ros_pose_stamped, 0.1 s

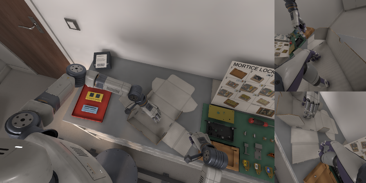R 508 -306 65, 1 -18 -98, 64 76 -13, 0, tips 32 78 94, 28 110 122, 5 40 64, -10 37 59, -22 37 55. L 482 -12 17, 1 -2 -100, -10 100 -2, 87, tips 15 4 124, 21 -98 125, 4 -97 125, -12 -99 121, -28 -99 105. Base. Camera 246 -159 946, 31 31 -90, 65 -76 -4
right_pose: {position: {x: 0.5079, y: -0.3065, z: 0.0652}, orientation: {x: 0.337, y: 0.937, z: -0.083, w: 0.036}}
right_gripper: {position: 0.0000}
right_thumb: {thumb_x: 0.0323, thumb_y: 0.0783, thumb_z: 0.0945}
right_index: {index_x: 0.0283, index_y: 0.1096, index_z: 0.1215}
right_middle: {middle_x: 0.0054, middle_y: 0.0403, middle_z: 0.0635}
right_ring: {ring_x: -0.0101, ring_y: 0.0373, ring_z: 0.0590}
right_little: {little_x: -0.0223, little_y: 0.0374, little_z: 0.0550}
left_pose: {position: {x: 0.4817, y: -0.0124, z: 0.0166}, orientation: {x: -0.048, y: 0.999, z: -0.009, w: 0.003}}
left_gripper: {position: 0.0865}
left_thumb: {thumb_x: 0.0149, thumb_y: 0.0037, thumb_z: 0.1245}
left_index: {index_x: 0.0209, index_y: -0.0982, index_z: 0.1252}
left_middle: {middle_x: 0.0041, middle_y: -0.0973, middle_z: 0.1254}
left_ring: {ring_x: -0.0123, ring_y: -0.0993, ring_z: 0.1214}
left_little: {little_x: -0.0280, little_y: -0.0988, little_z: 0.1053}
base: {forward: 0.0000, left: 0.0000, turn_left: 0.000}

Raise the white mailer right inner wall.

right_pose: {position: {x: 0.4920, y: -0.3339, z: 0.0684}, orientation: {x: 0.336, y: 0.934, z: -0.113, w: 0.046}}
right_gripper: {position: 0.0004}
right_thumb: {thumb_x: 0.0322, thumb_y: 0.0783, thumb_z: 0.0944}
right_index: {index_x: 0.0283, index_y: 0.1097, index_z: 0.1215}
right_middle: {middle_x: 0.0054, middle_y: 0.0404, middle_z: 0.0635}
right_ring: {ring_x: -0.0100, ring_y: 0.0377, ring_z: 0.0597}
right_little: {little_x: -0.0221, little_y: 0.0374, little_z: 0.0549}
left_pose: {position: {x: 0.4804, y: -0.0082, z: 0.0018}, orientation: {x: -0.047, y: 0.999, z: -0.001, w: -0.003}}
left_gripper: {position: 0.0717}
left_thumb: {thumb_x: 0.0139, thumb_y: -0.0003, thumb_z: 0.1255}
left_index: {index_x: 0.0210, index_y: -0.0983, index_z: 0.1252}
left_middle: {middle_x: 0.0041, middle_y: -0.0963, middle_z: 0.1264}
left_ring: {ring_x: -0.0124, ring_y: -0.0995, ring_z: 0.1214}
base: {forward: 0.0001, left: -0.0002, turn_left: 0.000}
